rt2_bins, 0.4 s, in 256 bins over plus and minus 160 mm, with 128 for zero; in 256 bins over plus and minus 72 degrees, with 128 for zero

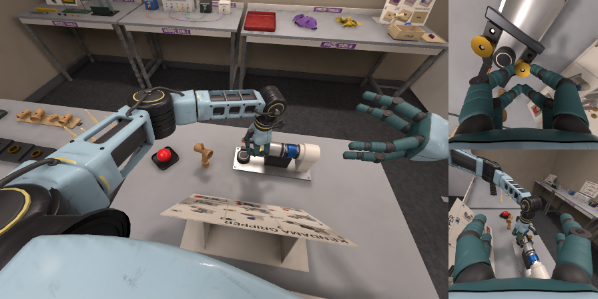R 456 -150 1223, 17 96 -20, 97 -13 21, 112, tips 19 -66 131, 19 66 131, -19 66 131, -19 -66 131. L 512 55 956, -6 6 -100, -73 -68 0, 18, tips 19 16 130, 19 -18 131, -19 -6 129, -19 3 129. Base. Camera 123 25 1481, 55 21 -81, 36 -93 0

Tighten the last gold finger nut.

0 128 128 128 128 128 128 0 128 128 128 128 128 128 128 128 128 128 128 128 132 129 128 128 128 99 250 128 128 128 128 128 128 128 128 128 128 128 128 128 128 128
